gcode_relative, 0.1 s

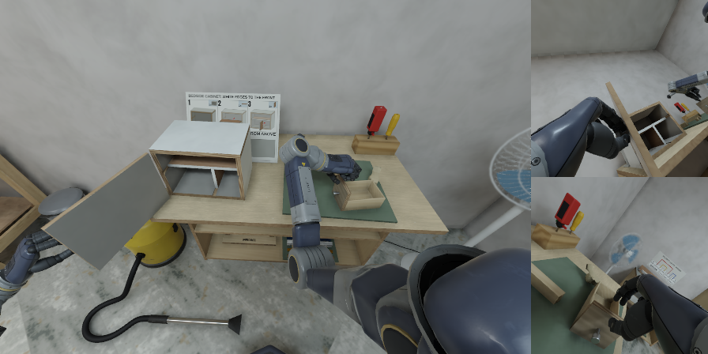R 487 -450 126, -10 -41 -91, -22 -88 42, 30, tips 15 25 124, 24 69 125, 6 70 125, -10 41 66, -21 39 60. L 536 339 114, 41 -86 -29, -14 26 -96, 8, tips 19 -35 124, 20 -55 125, 3 -59 127, -12 -50 122, -28 -52 109. Base. Head -20 43. Camera 111 -27 598, 69 -25 -68, -34 -94 0

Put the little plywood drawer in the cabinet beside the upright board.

T1 G91 G1 X-0.9 Y-0.7 Z-7.4 A0.0 B0.0 C0.0 S30.1
T2 G91 G1 X0.0 Y0.0 Z0.0 A0.0 B0.0 C0.0 S0.0
